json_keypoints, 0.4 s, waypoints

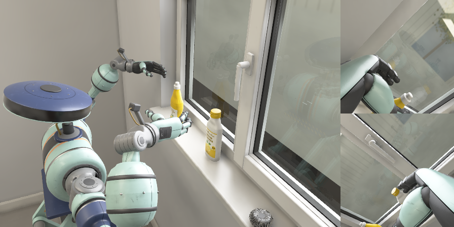R 325 -241 1397, 31 94 -16, 93 -33 -13, 96, tips 15 -12 123, 21 106 124, 4 106 125, -13 107 122. L 489 268 1325, 20 -97 -16, -98 -20 0, 58, tips 15 -14 125, 21 -85 126, 4 -88 125, -12 -92 122. Camera 2 -1002 1849, 35 80 -48, 92 -40 0
{"right": {"points": [287.7, -352.8, 1416.0, 271.2, -221.1, 1404.5, 379.4, -259.9, 1389.1], "thumb": [14.9, -12.0, 123.1], "index": [21.1, 105.6, 124.2], "middle": [3.9, 106.3, 125.3], "ring": [-12.6, 106.7, 121.6]}, "left": {"points": [464.7, 383.4, 1344.2, 450.7, 259.6, 1324.7, 526.7, 275.4, 1324.6], "thumb": [15.3, -13.8, 124.7], "index": [21.0, -84.5, 126.1], "middle": [4.1, -88.3, 125.3], "ring": [-12.4, -91.6, 121.6]}}

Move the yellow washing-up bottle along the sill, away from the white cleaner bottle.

{"right": {"points": [288.6, -352.9, 1415.8, 271.9, -221.2, 1404.3, 380.2, -259.9, 1389.0]}, "left": {"points": [508.1, 335.8, 1388.3, 478.2, 232.0, 1318.9, 568.4, 246.5, 1318.4], "thumb": [15.3, -3.8, 124.7], "index": [21.0, -90.5, 125.1], "middle": [4.1, -90.3, 125.3], "ring": [-12.5, -91.3, 121.6]}}
